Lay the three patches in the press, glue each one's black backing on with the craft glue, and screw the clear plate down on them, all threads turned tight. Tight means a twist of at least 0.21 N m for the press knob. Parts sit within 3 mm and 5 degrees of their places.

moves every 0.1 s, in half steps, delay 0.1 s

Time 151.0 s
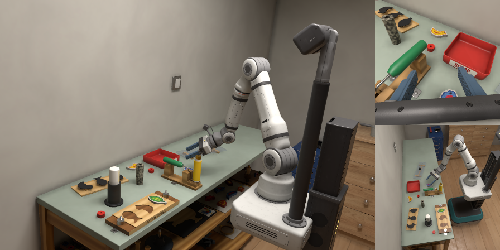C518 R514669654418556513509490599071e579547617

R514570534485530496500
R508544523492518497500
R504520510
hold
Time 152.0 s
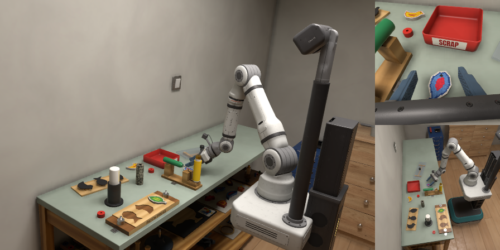C518 R517683660424561523529500596071e572556628

R504540501
R506530500
R503518500500500500474
R500506500
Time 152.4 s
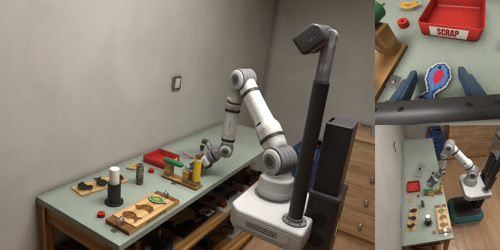C518 R518690660425562522529501596071e569561634

R500504500
hold
hold
R500500500
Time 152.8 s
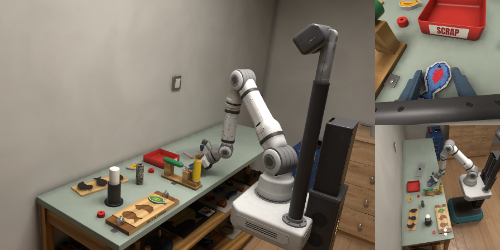C518 R518691660425562522529501596049e569562635

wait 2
R500492500
R500480497499500499500
R494456489496500499500
R489434477494500497500
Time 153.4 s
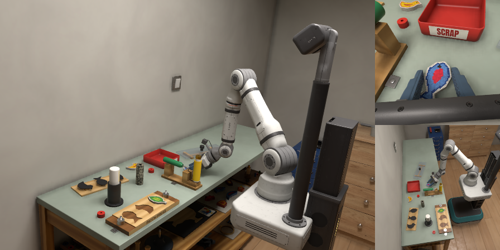C518 R518689660425562522529501596049e570561633

R482412459492498497500
R474396442492494497500
R466392425494488497500
R460400410499482496500
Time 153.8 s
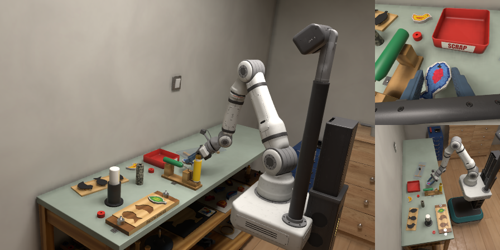C518 R514673653426564518528505596049e575547617

R453424395496480490500
R448450383490482481500
R444480373489484474500
R442504369493488470500
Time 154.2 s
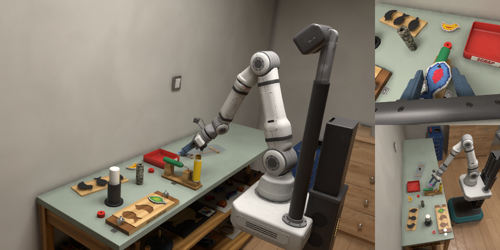C518 R505657634429570508518507598049e583537595

R442524369499490470500
R442536369503492472500
R441540373509496477500
R445540380514498483500
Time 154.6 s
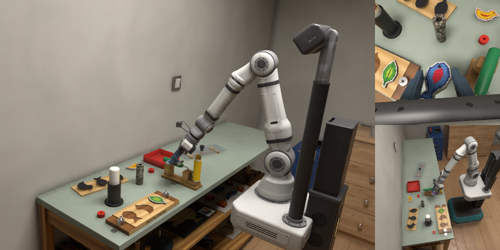C518 R493660608444583503512505599049e577537584

R459532406513500490500
R473520437509500497500
R478512457504500501500
R481512460504500504500
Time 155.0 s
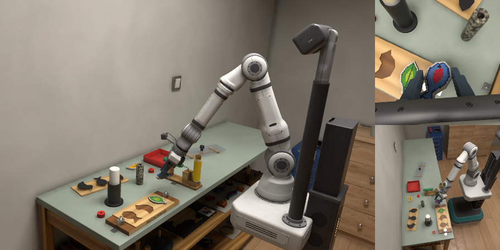C518 R484666589451587510512495599049e567540577

R478512457507500504500
R468516442508500509500
R454524416510502513500
R442530395508502520500
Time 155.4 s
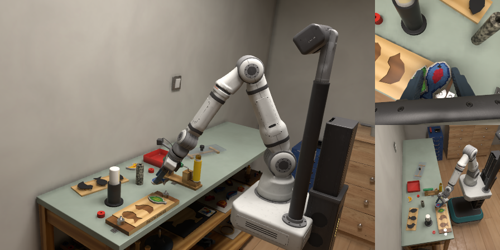C518 R478669580449585514512490599049e562542572

R438530385505502526500
R438528387500500531500
R439528389492498535500
R446528402488498534500
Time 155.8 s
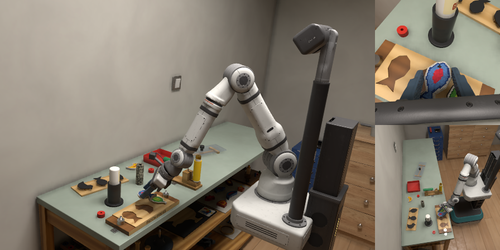C518 R466675558436574518514488598049e550550558

R457528419487500527500
R471522447490502518500
R483516471493502510500
R494508489497500506500
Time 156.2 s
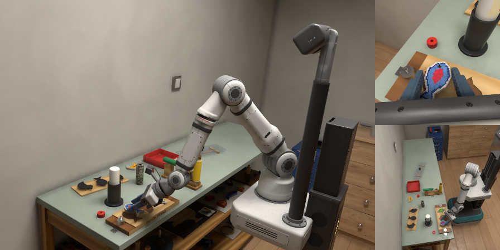C518 R457680541422562513515498599049e541560548

R497504497
R500502500500500500500
hold
hold
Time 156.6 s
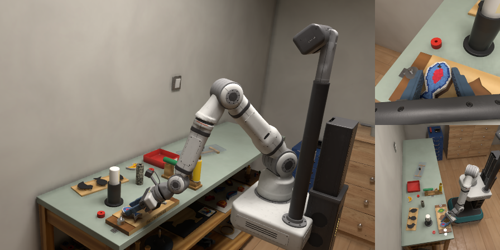C518 R456682540421560512515500599049e539562546

R501504504
R501508507
R501512507500502500500
R500512503
R500514500
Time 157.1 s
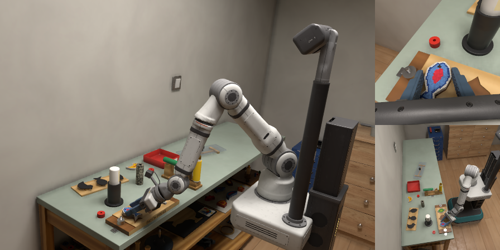C518 R456683541421560513516500599049e539562547

R500512500
R500508500
hold
R500504500500500500500
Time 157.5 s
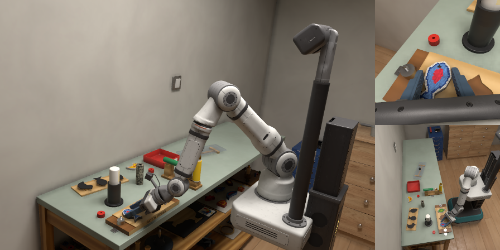C518 R456685541421560513516500599049e537564546

hold
hold
R500500500500500500510
R500500500500500500509
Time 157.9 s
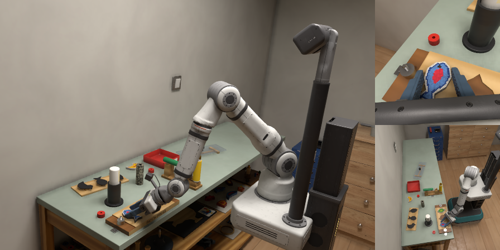C518 R456685541421560513516500599049e537564546

hold
hold
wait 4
R500492500
R501482501500500500540
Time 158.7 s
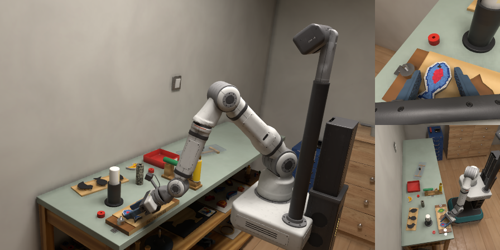C518 R456685541421560513516500599058e537564546

R500462511500502500540
R497446525500504500540
R494430548500506500539
R491422571501510501500
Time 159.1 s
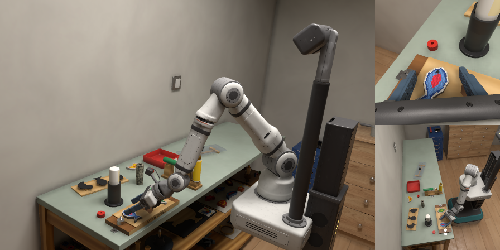C518 R456679543421560514517500598079e541560548

R486416595500514503500
R484416610500516503500
R484416619500516503500
R484420621501518501500
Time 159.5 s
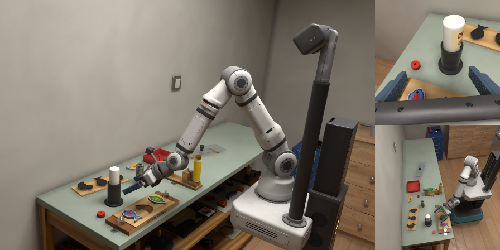C518 R454663560422559520526500597109e550550559

R483434623501518501500
R481454627501520501500
R481482633501520504500
R481506638501520504500
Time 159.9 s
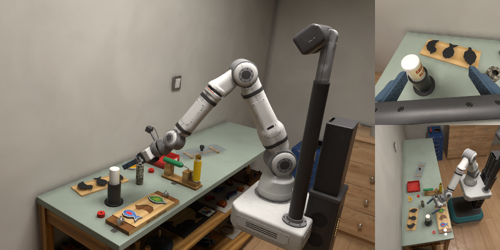C518 R451650585424558530537500593109e556545570

R483528640501520501500
R481536641501522501500
R481542638503522503500
R481542638503520503500
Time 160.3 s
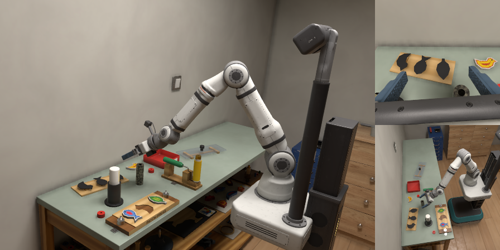C518 R447653613428557541550500587109e550549580

R484542638503520503500
R483544637501520501500
R484556627501520501500
R486566614501518501500
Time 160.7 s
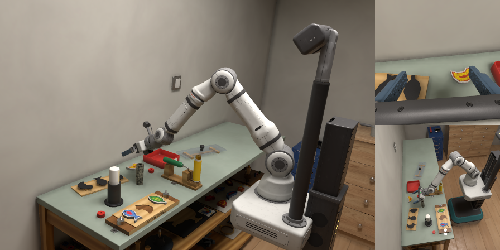C518 R444662641434555551561500579109e541559592

R489574592501514501500
R491572568501510501500
R494560540501506501500
R498542521
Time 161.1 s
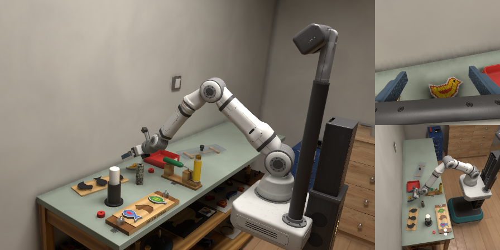C518 R442676661439554558569500572109e532572603

R500520506
R501508501
hold
hold
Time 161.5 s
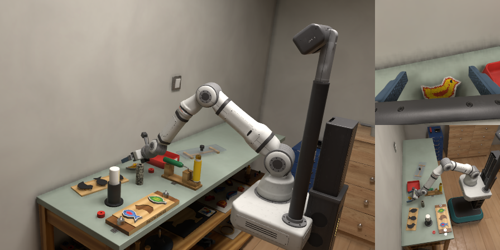C518 R442682663439554559570500572109e529576605

hold
R501510501500502500500
R501522504
R501534504
R503536506501502501500
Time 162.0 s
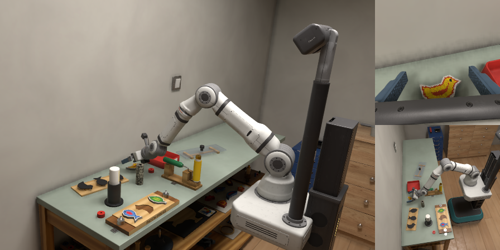C518 R442684664440554559570500571109e529578606

R501526504
R501516501500500500474
R500506500
hold
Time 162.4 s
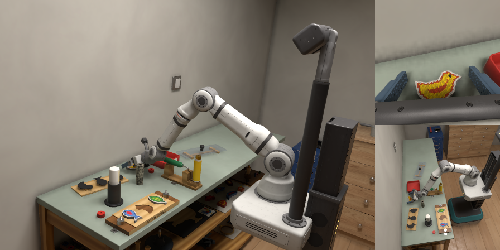C518 R442689665440553560571500571107e526582607

R500502500
hold
hold
hold
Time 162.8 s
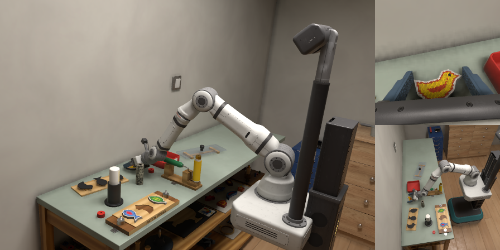C518 R442690664440553560571500571086e526582607

hold
R500494500
R501482499
R501462496501500499500
R503442489500498497500
R505420476502496493500
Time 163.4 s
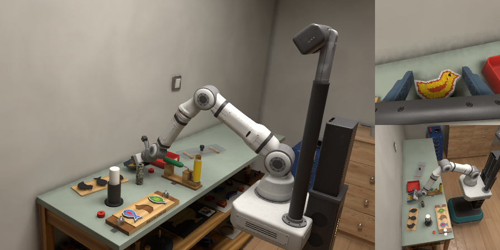C518 R442685664440554560571499571086e528580607

R510408459500490489500
R516410434500480483500
R521418413497468477500
R525434391495458474500
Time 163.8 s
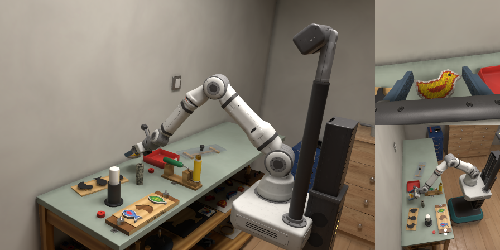C518 R445668654440559554563493577086e536566600

R527448376492452472500
R529466372492448474500
R527478376490444479500
R525490394490450484500
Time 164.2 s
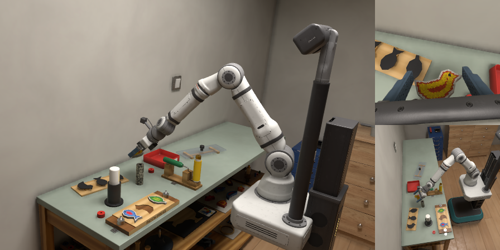C518 R449659630438572531533488594086e548552592

R520498414490460490500
R515504427490466496500
R514506434492466497500
R516506431493466498500
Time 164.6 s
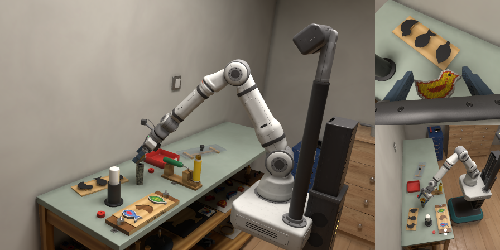C518 R453658613438578509506493600086e554548588

R522518403489454500500
R530532370483440503500
R536546353480432508500
R536552351479434515500
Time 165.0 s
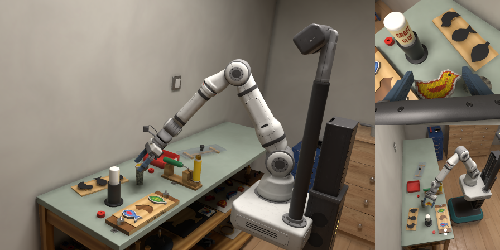C518 R458663592439577481472502596086e554547587

R536554353480438522500
R534554358481442527500
R531552377484454527500
R524548401486468525500
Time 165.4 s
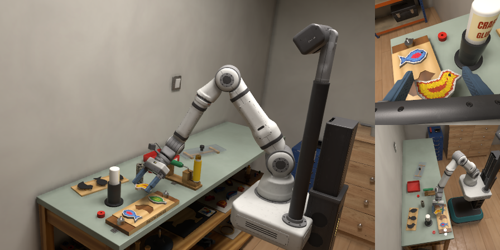C518 R464673563444564447435505575086e545554585

R516536437491482520500
R510526465496492513500
R506512486
hold
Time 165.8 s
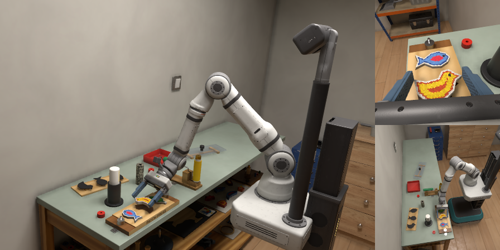C518 R467680551444554438426500567086e536561583

hold
hold
R501512499501500499500
R504524499
R503526500501500499500
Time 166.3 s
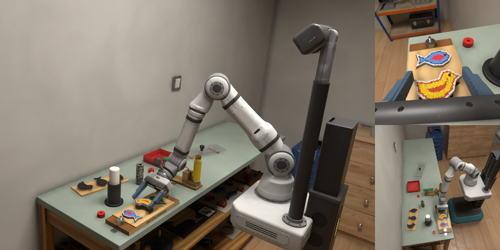C518 R467682551444555438426500567086e535562582

R501518501
R500514500
R501514499
R500510500
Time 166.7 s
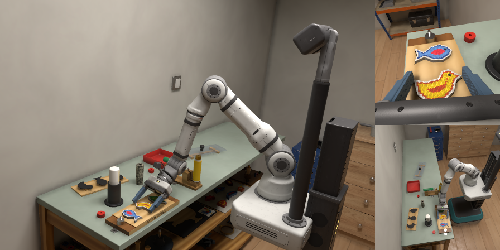C518 R468686551444555438426501567086e532565583

hold
hold
R501502501501500499510
R501502501501500499509
hold
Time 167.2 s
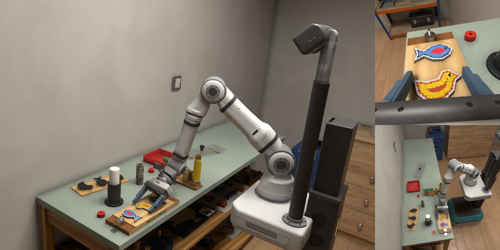C518 R468686551444555438426501567086e531566583

hold
hold
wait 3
R500492500
R499482501500500500471
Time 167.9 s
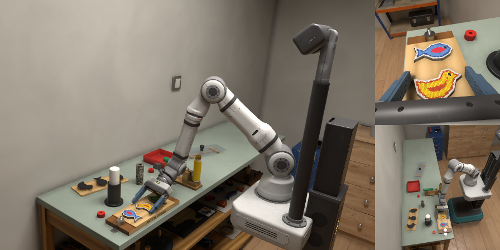C518 R468687551444555438426501567095e531566583

R494464506500502500500
R486448514500506500500
R470432529500512500500
R454420545500518500500
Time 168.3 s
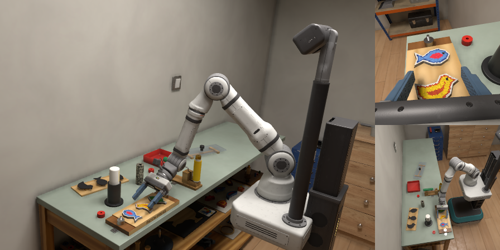C518 R466680552443555439427501569077e535562583

R438416563501524501500
R427418574501530501500
R427430574500530500500
R436440563500526500500
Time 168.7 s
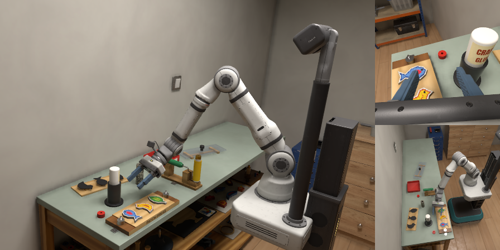C518 R455664564434555449439500579066e544554584

R454458547500518500500
R471472531501512501500
R486488514
hold
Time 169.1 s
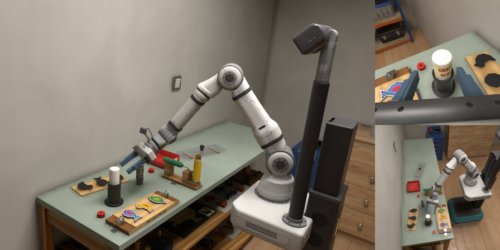C518 R445655574428555459450500587066e547552585

hold
hold
R493506496
R485514493
R470526487
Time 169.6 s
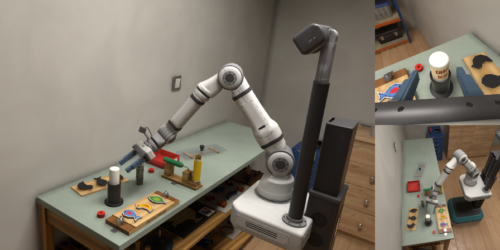C518 R444655575427555460451500587066e547552585

R463532485
R462532484
R469526485
R476518487
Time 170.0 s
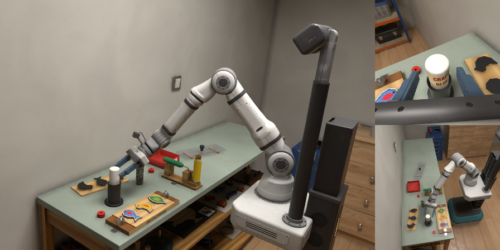C518 R437661572427555459451500587066e540557584

R480514488
R487508493
R493506496499500501473
R496502499
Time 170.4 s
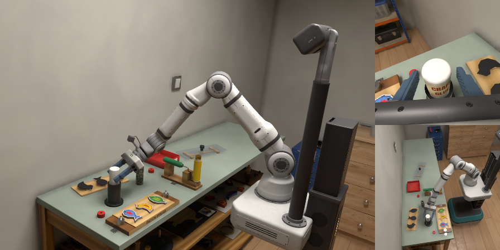C518 R433664570427555459451500587066e536561583

R496502499
hold
hold
hold
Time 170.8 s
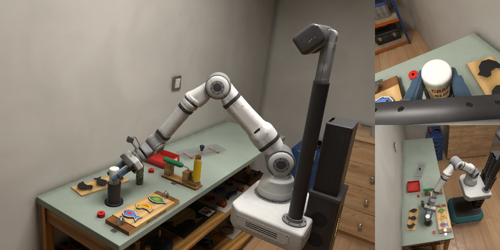C518 R432665569427555459451500587041e535562583

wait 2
R500492500
R500480500
R500460500
R503444500
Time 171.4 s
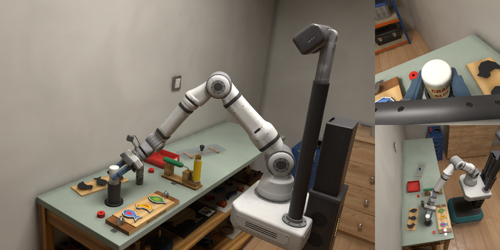C518 R432662569427555459451500587041e536561583

R503428500
R507420499
R520424497500498497500
R542438495500496497500
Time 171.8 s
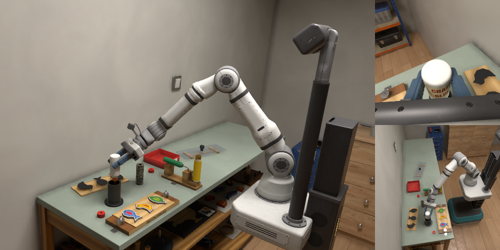C518 R433648569427555459451500587041e543554582

R572462494500492500500
R599488490500488503500
R622518487500486500500
R632540486500484500500
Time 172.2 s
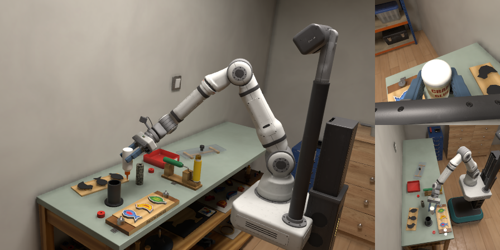C518 R449642568429555455446500584041e555546581

R635554486500484500500
R629558486500484500500
R610556487500486500500
R586550491500490500500
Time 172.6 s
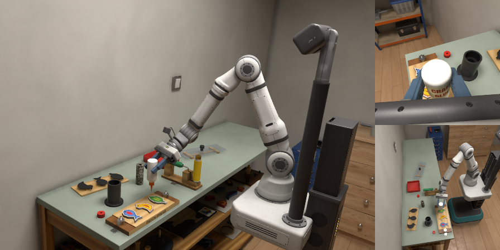C518 R475652564435555448437500578041e563542582

R554540495500494500500
R527526496
R510514499
hold
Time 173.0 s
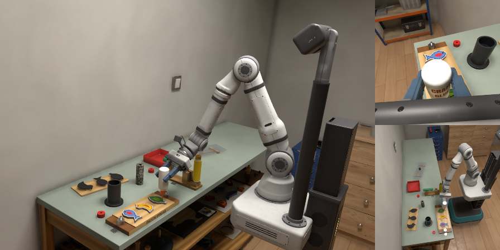C518 R485659563437555446435500576041e562543584

hold
hold
R500508500
R499516501
R484514498
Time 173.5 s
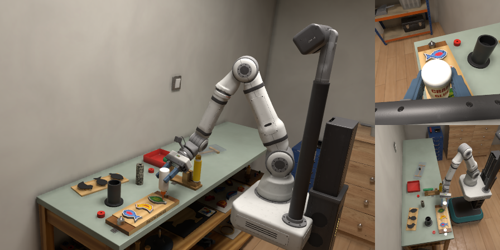C518 R485660563437555446435500576041e561543585

R468504495
R458500499
R455500508
R460500519500498500500
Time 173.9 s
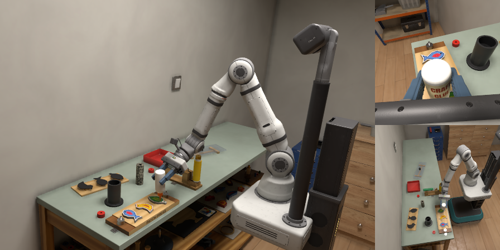C518 R480662563437555445435500576041e556546585

R466500528
R474500536500500500500
R484500538
R510500527
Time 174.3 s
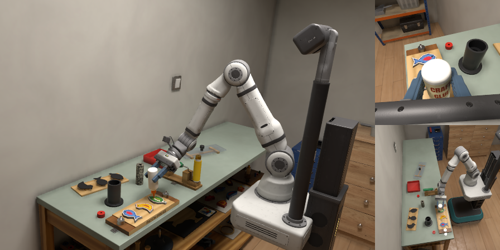C518 R472662568437555445434500575041e553548588

R531500515
R545500501
R543500492
R538500482
